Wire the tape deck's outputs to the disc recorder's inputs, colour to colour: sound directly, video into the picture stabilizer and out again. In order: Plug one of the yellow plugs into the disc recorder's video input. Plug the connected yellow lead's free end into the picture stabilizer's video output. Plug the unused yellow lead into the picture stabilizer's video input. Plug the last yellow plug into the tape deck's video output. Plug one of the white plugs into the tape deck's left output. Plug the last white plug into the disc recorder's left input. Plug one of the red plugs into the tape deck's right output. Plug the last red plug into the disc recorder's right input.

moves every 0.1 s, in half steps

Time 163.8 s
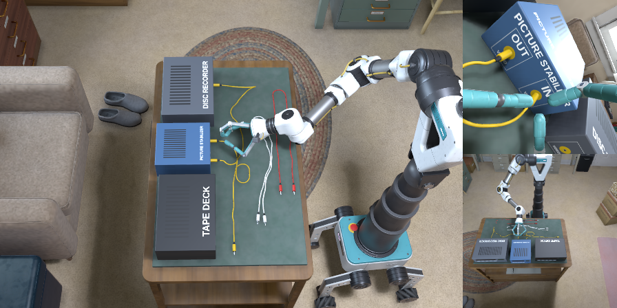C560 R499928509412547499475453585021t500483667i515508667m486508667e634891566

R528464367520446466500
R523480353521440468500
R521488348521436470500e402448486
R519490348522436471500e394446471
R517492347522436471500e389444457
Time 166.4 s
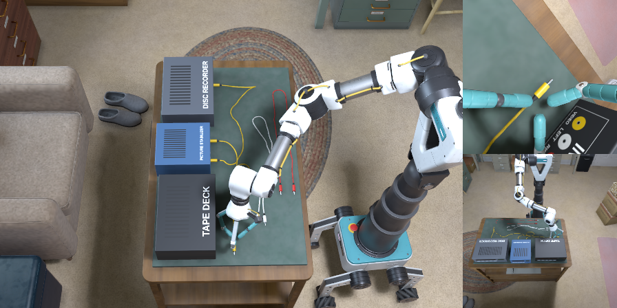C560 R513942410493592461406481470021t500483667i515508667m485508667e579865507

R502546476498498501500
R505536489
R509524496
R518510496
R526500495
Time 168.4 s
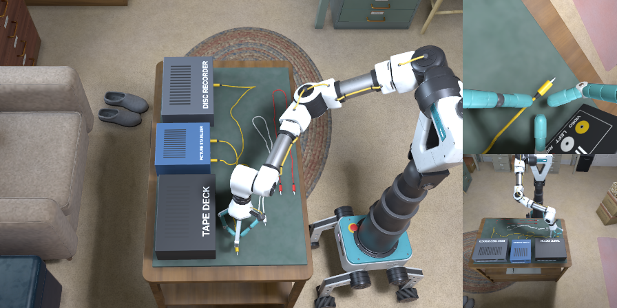C560 R516941411496593463409482464021t500483667i515508667m485509667e578864509

R498550454500490500500
R498546468
R500540485
R502536494499498502500m500499500
R503526497t500503499i497499499m503498499
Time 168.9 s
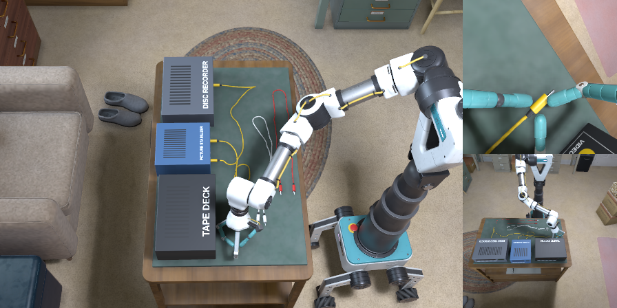C560 R515950406497593462410481461021t500483667i515508666m485509667e580866499

R503518497t500502500i498499500m501499500
R503516497t500504501i497499502m504498501
R503514497t500503501m503498501
hold
R505514497t500499501i498498503
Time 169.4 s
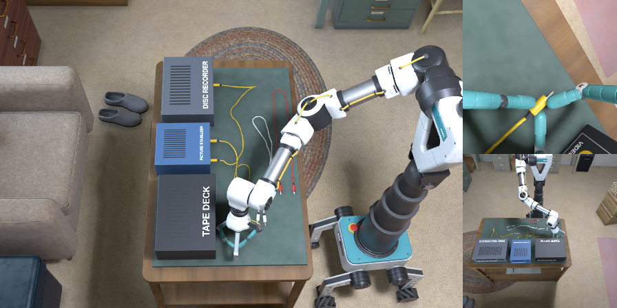C560 R515950405497593462410481460014t500487667i513508665m489507667e580866498

Rm500500501
Rt500501500i501500502m501499500
Rt500504498i498498501m504498498
Rt500507496i495496499m507496496
Ri493495499m508495496
Ri494496500m507495497
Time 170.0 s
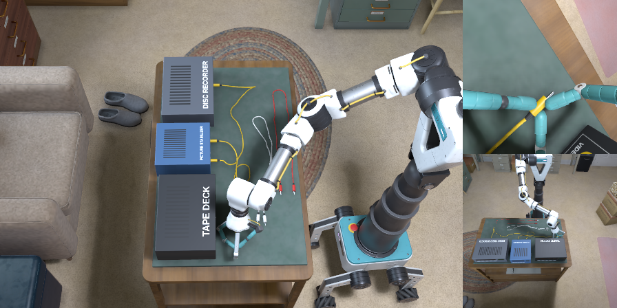C560 R515951405497593462410481460010t500489666i511506662m491506666e580867498

Ri497499502
Ri500501504
hold
R505502497i502502505m505494497
R505486497t500504499i503502506m504494497e493490504
R505466497
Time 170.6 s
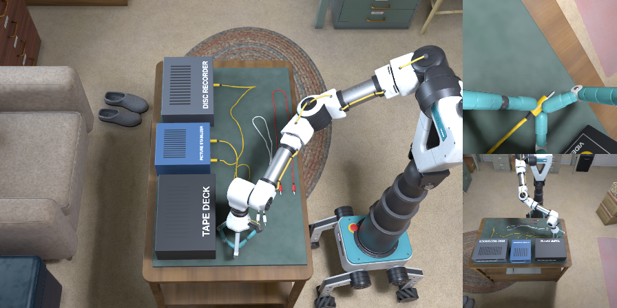C560 R515951405497593463410481460008t500489666i508505662m491507667e580866498

R504444499i503502505
R503432505500506500500t500503498i501501501m503495496
R501430513500514500500t500502499i501501500m502495497
R498440522498524501500
R495452532497538503500m503496497
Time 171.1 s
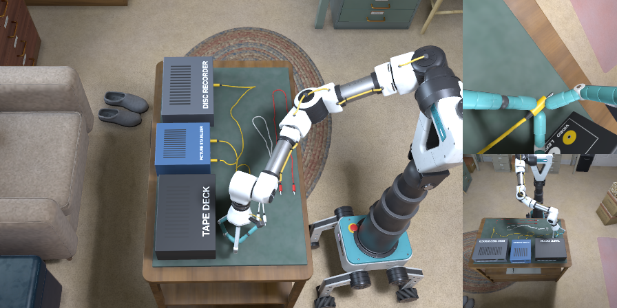C560 R515939407494593463408481466012t500489666i511508666m489506667e577863504

R492460544496550505500t500501500i501501501m503497498
R492464554495562505500m503498498e512518572
R488464559494568507500
R487464563494572507500t500501499
R488466561494574507500
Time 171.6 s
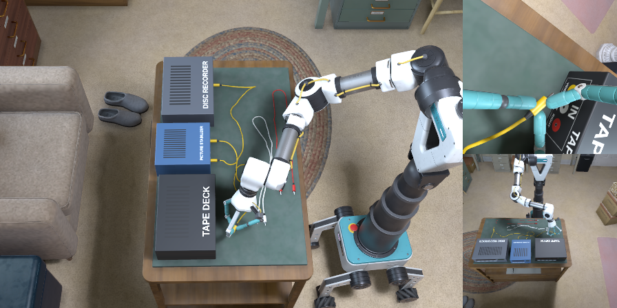C560 R511932418476591466403477507013t500488667i512508666m490506667e580867518

R488464561494574507500
R488464559494574507500t500502499i499499499
R486464560494574507500m503497498e514518516
R484464558494574507500t500503499i498498498m504497498
R484464558494574507500
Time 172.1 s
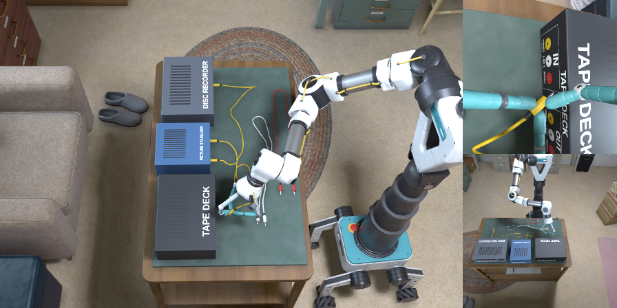C560 R507925430459589478418474551012t500488667i512508666m490506667e584872524

R483466555494572507500
R482470551496566507500t500502499i501501501m503497498
R471482540496554505500e498502479
R451502526499536504500i501500501
R442518513499520502500
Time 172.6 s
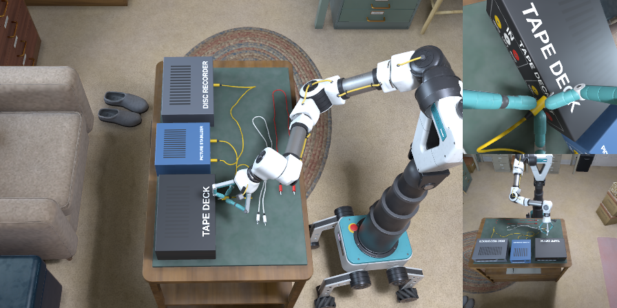C560 R501920442449586497452474584012t500489667i511507665m490506667e585874521

R451528503
R469528500t500501500m502498499
R484526500i501500500
R494522498
Rt500501499i501500501m502498498
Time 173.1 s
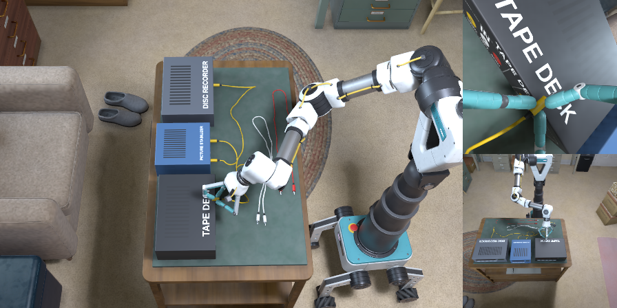C560 R493926443449586499455474586012t500488667i512507665m490506667e584874517

hold
hold
Rt500502499i499500500m502497499
R502504499501500502500m502498499
R503508497500500516500t500501500m501499500
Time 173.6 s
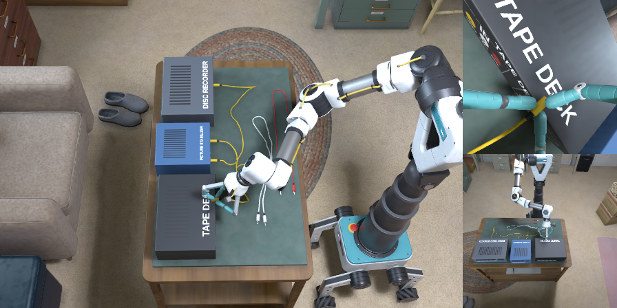C560 R493926443449586499455474585012t500489666i512507665m490506666e585874517

R505510495500500531500t500499500i501500500m499500500
R507512496499500541500t500498500i502500500m499500500e531536529
R505512495499500541500t500498500i502500500m498500500e532534527
R506510493499500535500i501500501e525526521
R506506493499500525500t500502501i502501503m501498501
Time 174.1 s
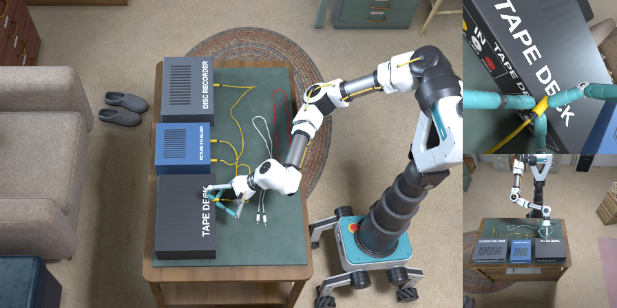C560 R492926443430571499462465586017t500487666i516509665m489507666e590880521

R505504497500500516500t500504501i502501503m503498501
R504502499501500513500i501501502m503498501
Rt500501498i496498499m502499498
R502500501500500506500t500501498i494497498m502499498
Rt500504498i492495497m504497497
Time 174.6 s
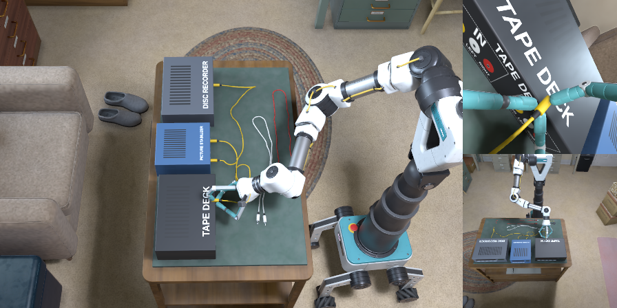C560 R492926442424565499466462586015t500490666i518510667m491505667e592882522

R504498499i492496497m505497498
R506488500501500504500t500505498i492496497
R508478500499500510500i493496498m506496497
R521474499500500516500t500505497i493496498
R539476500499500520500t500505497m507495496
